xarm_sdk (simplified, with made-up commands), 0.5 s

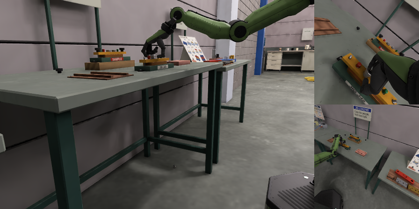R 721 -379 908, 2 0 -100, 87 -50 2, 18, tips 17 24 106, 17 70 108, 6 43 75, -10 40 66. Base. Camera 968 636 944, -24 -94 -24, -97 25 -2
arm.set_servo_cartesian([721.5, -378.6, 908.4, 178.8, -0.6, 60.0])
arm.set_gripper_position(158)
arm.move_thumb(16.8, 24.0, 106.0)
arm.move_index(16.8, 70.2, 107.7)
arm.move_middle(5.9, 43.4, 74.8)
arm.move_ring(-9.9, 40.4, 66.0)
base.move(0.0, 0.0, 0.0)

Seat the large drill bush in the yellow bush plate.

arm.set_servo_cartesian([722.5, -379.1, 912.6, 178.8, -0.6, 60.0])
arm.set_gripper_position(149)
arm.move_thumb(16.8, 23.7, 106.0)
arm.move_index(16.9, 68.1, 107.7)
arm.move_middle(5.8, 43.0, 74.5)
arm.move_ring(-9.9, 40.1, 65.6)
